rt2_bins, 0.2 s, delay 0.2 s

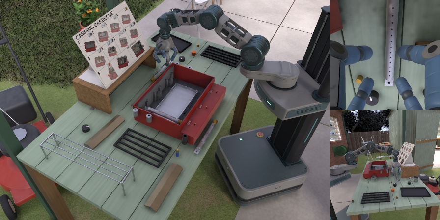R 548 -461 83, -1 0 -100, -4 -100 0, 60, tips 0 -39 157, 40 0 158, 0 39 158, -40 0 158. Base. Camera 951 957 1167, -19 -67 -72, -96 28 -1

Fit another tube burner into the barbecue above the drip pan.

0 129 125 112 128 128 128 172 128 122 130 137 128 131 128 136 131 119 128 131 128 128 128
